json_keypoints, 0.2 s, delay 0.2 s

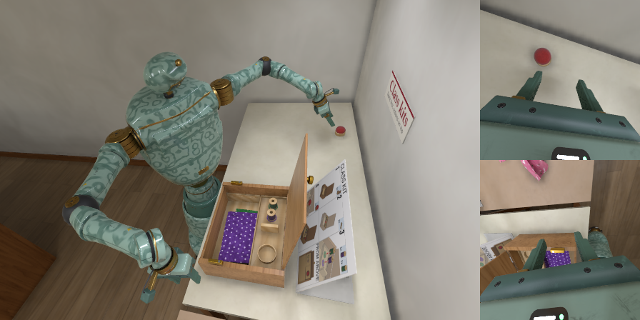R 594 -316 238, 11 10 -99, -69 -71 -15, 55. L 381 680 144, 37 33 -87, 68 -74 1, 68. Base. Camera 952 -276 959, -61 37 -70, 63 76 -14
{"right": {"points": [581.0, -327.8, 356.9, 620.2, -288.9, 243.9, 568.6, -342.6, 232.6]}, "left": {"points": [336.9, 639.5, 248.5, 411.0, 647.3, 144.7, 351.9, 711.8, 144.2]}, "base": [0.0, 0.0, 0.000]}

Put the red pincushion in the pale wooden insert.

{"right": {"points": [581.0, -328.0, 356.7, 620.1, -289.1, 243.7, 568.5, -342.7, 232.4]}, "left": {"points": [338.4, 712.0, 194.7, 415.8, 716.8, 91.0, 349.3, 788.1, 90.5]}, "base": [0.0, 0.3, 0.000]}
